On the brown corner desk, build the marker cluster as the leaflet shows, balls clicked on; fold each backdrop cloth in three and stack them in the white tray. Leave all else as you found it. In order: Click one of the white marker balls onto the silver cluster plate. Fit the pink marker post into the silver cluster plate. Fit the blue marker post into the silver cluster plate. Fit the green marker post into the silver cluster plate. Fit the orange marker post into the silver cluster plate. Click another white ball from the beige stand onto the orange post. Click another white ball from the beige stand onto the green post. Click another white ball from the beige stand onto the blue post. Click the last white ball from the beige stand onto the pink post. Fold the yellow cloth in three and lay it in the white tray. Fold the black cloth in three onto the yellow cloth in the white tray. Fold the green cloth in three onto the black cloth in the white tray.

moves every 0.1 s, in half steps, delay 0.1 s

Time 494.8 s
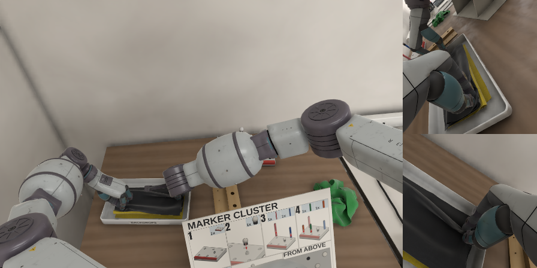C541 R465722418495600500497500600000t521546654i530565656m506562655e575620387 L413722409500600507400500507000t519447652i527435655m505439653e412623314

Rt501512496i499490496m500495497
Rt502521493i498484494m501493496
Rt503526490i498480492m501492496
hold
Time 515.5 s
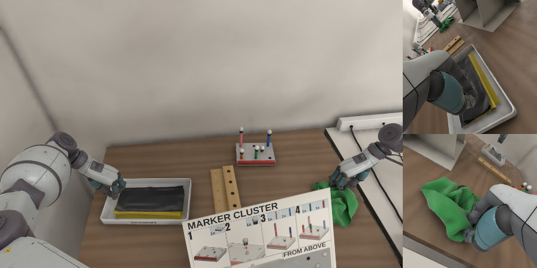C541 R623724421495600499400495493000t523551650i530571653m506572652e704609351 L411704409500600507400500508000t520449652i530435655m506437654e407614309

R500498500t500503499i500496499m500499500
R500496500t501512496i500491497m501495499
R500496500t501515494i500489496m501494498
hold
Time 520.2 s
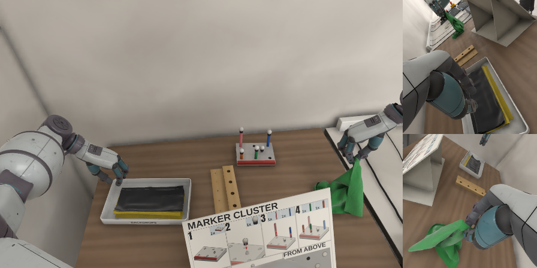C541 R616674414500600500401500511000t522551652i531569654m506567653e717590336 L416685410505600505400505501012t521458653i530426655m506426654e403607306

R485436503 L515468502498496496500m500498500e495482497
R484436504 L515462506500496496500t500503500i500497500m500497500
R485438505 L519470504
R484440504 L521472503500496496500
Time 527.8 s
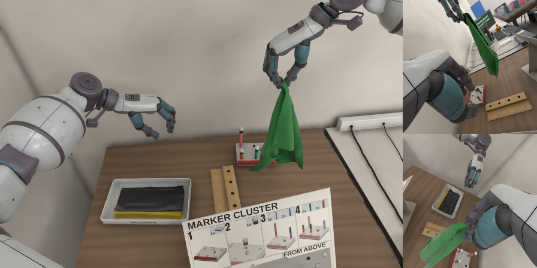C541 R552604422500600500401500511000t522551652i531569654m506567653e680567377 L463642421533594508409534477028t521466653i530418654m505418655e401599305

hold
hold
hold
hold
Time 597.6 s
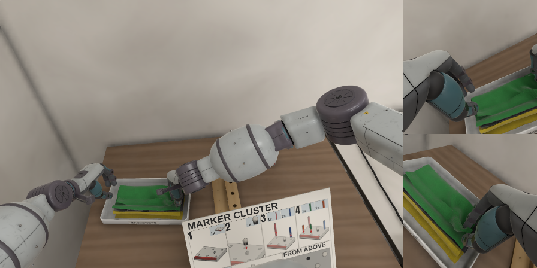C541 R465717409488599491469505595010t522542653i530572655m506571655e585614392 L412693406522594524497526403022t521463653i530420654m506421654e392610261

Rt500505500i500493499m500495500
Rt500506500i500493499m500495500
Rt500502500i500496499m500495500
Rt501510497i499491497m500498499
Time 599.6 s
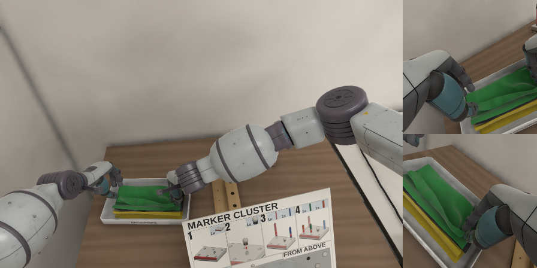C541 R464717409489599491469505595000t519550652i531565655m507560653e584614392 L416695407518598512492514401024t521464653i530419654m506420654e393610267

L533516515471508511500t500501500
L533514515471506511500t500501500m500499500
L532512517472506512500t500501500m500499500
L533514515472508512500t500501500i500499500m500499500
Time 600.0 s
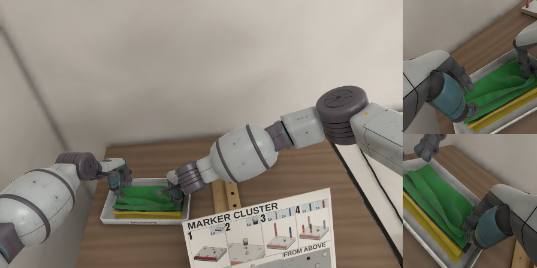C541 R464717409489599491469505595000t519550652i531565655m507560653e584614392 L423698410510599489486490401026t521465653i530419654m506419654e395612279

L533516515472508512500t500501500m500499500
L533516515472508512500t500502500i500499500m500499500
L533518515471508511500t500501500m500499500
L532520512473508510500
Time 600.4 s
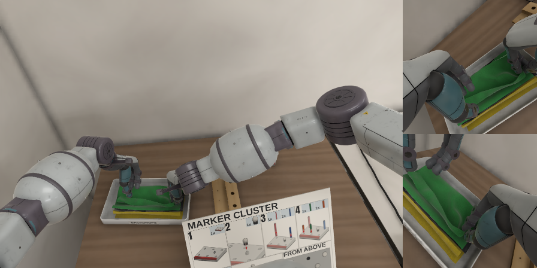C541 R464717409489599491469505595000t519550652i531565655m507560653e584614392 L429702411501595469482470406029t521467653i530418654m506417654e400614293

L527524509482504508500
L524532503
L522536499e508510514
L520536498500502500500
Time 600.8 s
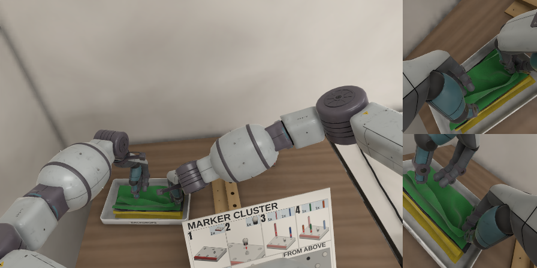C541 R465717409488599491469505595000t519550652i531565655m507560653e584614392 L435707412497591459481459411029t521467653i530417654m506417654e405617304

L514530499
L512522500
L507512500
L503504499
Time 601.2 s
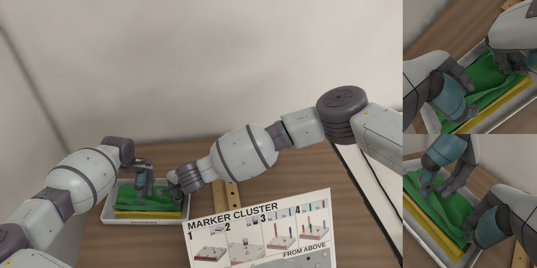C541 R464717409488599491469505595000t519550652i531565655m507560653e584614392 L437713412496591459480459411029t521467653i530417654m506417654e406619306

hold
hold
L502504501
L502508501
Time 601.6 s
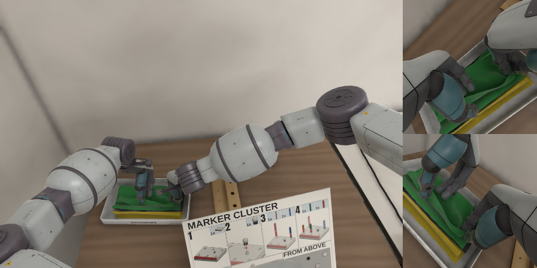C541 R464717409488599491469505595000t519550652i531565655m507560653e585614392 L438713412496591459480459411029t521467653i530417654m506417654e406619306

L503512499
L503514499
L503514499
L504514498
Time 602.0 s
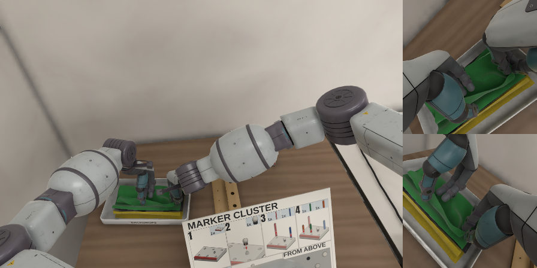C541 R465717409488599491469505595000t519550652i531565655m507560653e585614392 L438715412496591459480459411029t521467653i530417654m506417654e407620306

L501510494
L500506488
L499502486
L499500486
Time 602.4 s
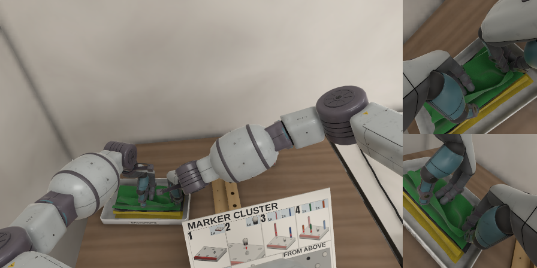C541 R465717409488599491469505595000t519550652i531565655m507560653e585614392 L438718410496591459481459411029t521467653i530417654m506417654e407621305

L497500485
L495500485
L493502489
L491500492
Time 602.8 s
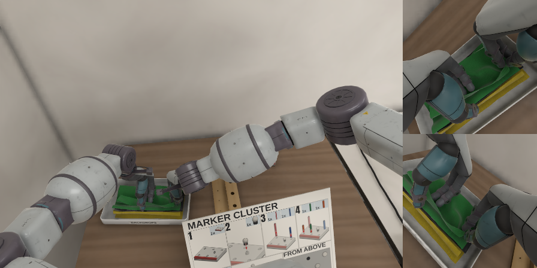C541 R465717409488599491469505595000t519550652i531565655m507560653e585614392 L438718407496591459481459411029t521467653i530417654m506417654e405621302

L487500495
L483500497
L483502497
L485500498
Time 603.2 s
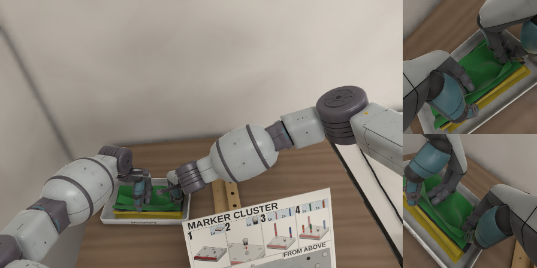C541 R465717409488599491469505595000t519550652i531565655m507560653e585614392 L435718407496591459480459411029t521467653i530417654m506417654e405620301

L484500500
L483500502
L483500502
L483500502
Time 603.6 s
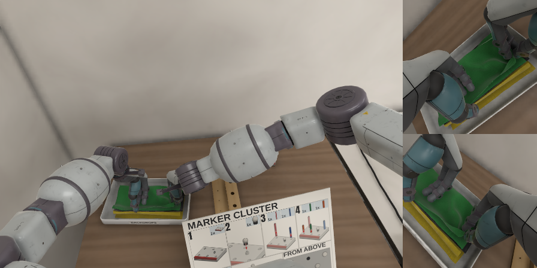C541 R465717409488599491469505595000t519550652i531565655m507560653e585614392 L432718407496591459480459411029t521467653i530417654m506417654e404620300

L483500502
L484500500
L488500500
L490500501
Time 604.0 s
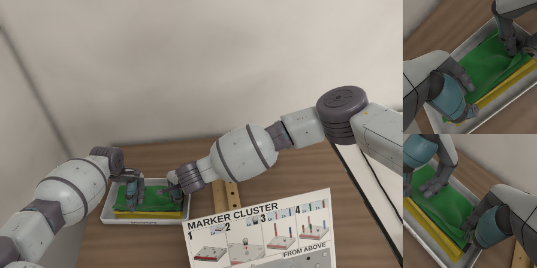C541 R464717409488599491469505595000t519550652i531565655m507560653e585614392 L428718407496591459480459411029t521467653i530417654m506417654e404620300

Le499492502
hold
hold
hold
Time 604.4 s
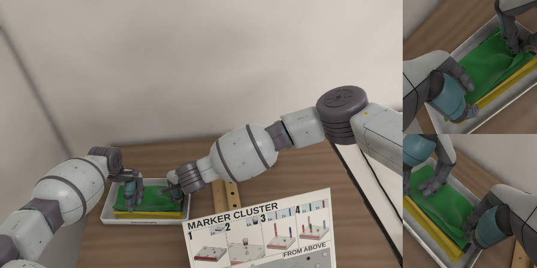C541 R465717409488599491469505595000t519550652i531565655m507560653e584614392 L427718407496591459480459411029t521467653i530417654m506417654e404619300

R501500498 L500494500
R500500496t504516495i498488495m500498499 L500488500
R501500494t503504499i498498498m499506501 L497482501
R501500494t502500500i499502499m499507501 L497478501
R502498497497500501500t502495501i499505499m500509501 L495476501
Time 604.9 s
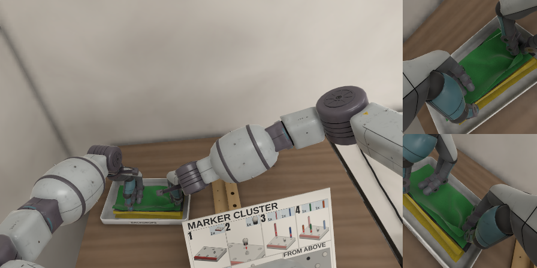C541 R465717408488599491469505595000t519550652i531566655m506562654e585614392 L427716407496591459480459411029t521467653i530417654m506417654e404619300

R502498497494500499500t503496501i500502499m500504500 L491476499
R502498497492500498500t502494501i500505500m500505500 L487480499
R499498497492500498500t500497500i500502500m500502500 L484480500
R501498498492500498500t499495500i500505501m500505501 L483482502
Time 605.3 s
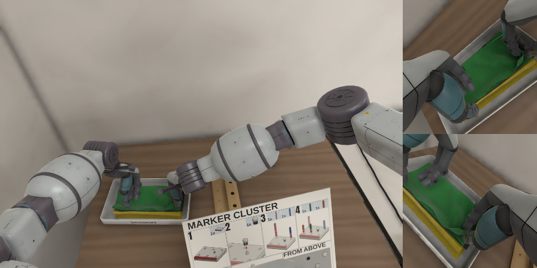C541 R465717407489599488469509595004t522546653i530570654m506570654e585614392 L425711407496591459480459411029t521467653i530417654m506417654e403617299

R501498498492500498500t499499500i500501500m500502500 L483482502
R500498500492500498500t500496500i500504500m500505500e493490500 L481482501
R500500500490500497500t500494500i500506500m500507500 L481480501
R500498500493500496500t500494500i500507500 L480480502
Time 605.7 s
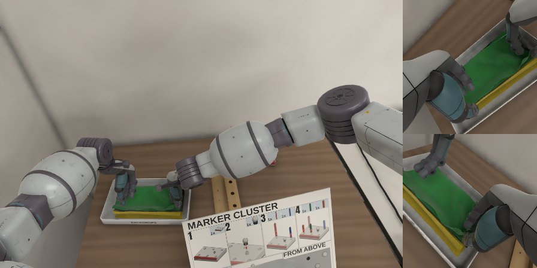C541 R465717406491598482470514594011t521542653i530574654m506574654e585613392 L422707407496591459480459411029t521467653i530417654m506417654e402615298

R500500500493500496500 L481484501
R499498502494500499500 L486486501
R501498503 L490488501
R500500500498500499500 L496494500
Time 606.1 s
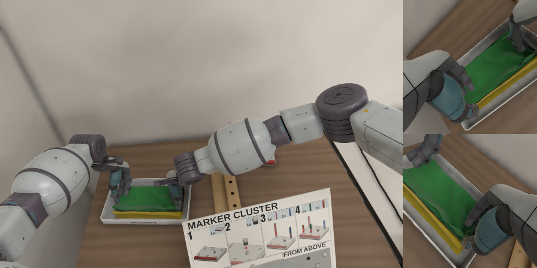C541 R465717406493597477470520593023t521536653i530580654m506580655e584612392 L418704407496591459481459411029t521467653i530417654m506417654e401614297

hold
hold
R500500500
hold
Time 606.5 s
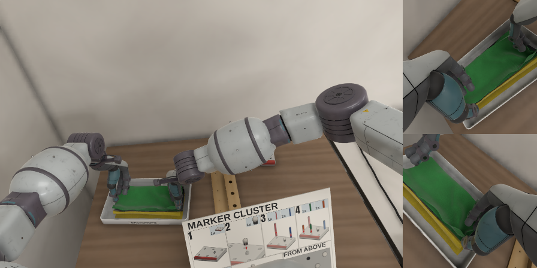C541 R465716406493597476470521593024t521536653i530580654m506580655e584612392 L417703407496591459480459411029t521467653i530417654m506417654e401613297

R501500498
R500500496498500499500t500499500
R500498493
R498498492497500501500
R499498490497500501500
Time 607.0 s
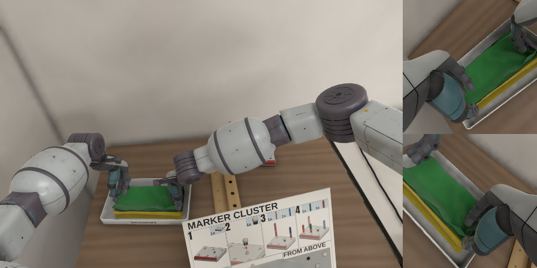C541 R465716405493597475470522593024t521536653i530580654m506580655e584612392 L417703407496591459480459411029t521467653i530417654m506417654e401613297

R501498491497500498500i500501500m500501500
R501498491497500498500
R499498490t500499500m500501500
R499498490498500499500
